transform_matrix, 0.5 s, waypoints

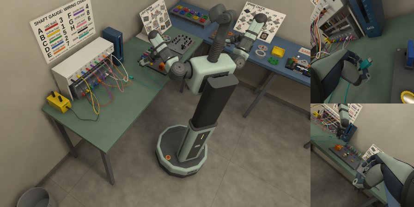R 393 -299 1102, 5 42 -91, 67 66 34, 14, tips 14 21 90, 14 58 91, 6 37 62, -8 34 55. L 516 297 916, 30 1 -95, 0 -100 -1, 6, tips 15 -25 90, 16 -50 91, 6 -38 53, -8 -36 47. Base. Camera -758 701 2106, 57 -25 -79, -31 -95 8
right matrix: -0.737 0.675 0.046 0.393 0.627 0.656 0.419 -0.299 0.252 0.338 -0.907 1.102; gripper: 0.014; thumb: 0.014 0.021 0.090; index: 0.014 0.058 0.091; middle: 0.006 0.037 0.062; ring: -0.008 0.034 0.055
left matrix: 0.954 0.001 0.301 0.516 -0.002 -1.000 0.008 0.297 0.301 -0.008 -0.953 0.916; gripper: 0.006; thumb: 0.015 -0.025 0.090; index: 0.016 -0.050 0.091; middle: 0.006 -0.038 0.053; ring: -0.008 -0.036 0.047
base: 0.000 0.000 0.000

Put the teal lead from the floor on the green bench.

right matrix: -0.737 0.674 0.046 0.394 0.627 0.657 0.418 -0.299 0.252 0.338 -0.907 1.102; thumb: 0.014 0.021 0.091; index: 0.015 0.058 0.092
left matrix: 0.915 0.369 0.164 0.523 0.361 -0.930 0.077 0.311 0.180 -0.012 -0.984 0.901; gripper: 0.000; thumb: 0.016 -0.031 0.087; index: 0.016 -0.044 0.088; middle: 0.006 -0.038 0.052
